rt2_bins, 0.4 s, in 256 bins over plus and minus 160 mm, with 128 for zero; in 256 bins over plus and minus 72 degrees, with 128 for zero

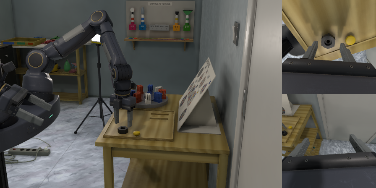R 374 -306 247, 82 27 -50, 31 -95 0, 110. L 487 128 56, 0 0 -100, 93 -36 0, 60. Base. Camera 879 -1098 591, -24 92 -30, 97 25 0

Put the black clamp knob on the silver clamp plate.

0 128 128 128 128 128 128 0 127 128 119 128 128 128 116 128 128 128
